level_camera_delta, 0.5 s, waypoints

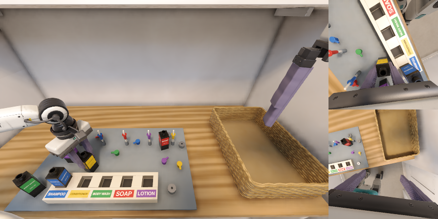R 277 169 169, 0 100 0, 94 0 -34, 128. L -321 485 293, 0 100 0, -33 0 -94, 40. Base. Head 20 37. Camera 562, 0 60 80, 100 0 0

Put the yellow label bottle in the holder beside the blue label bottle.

L501460499499499500495 B500500500
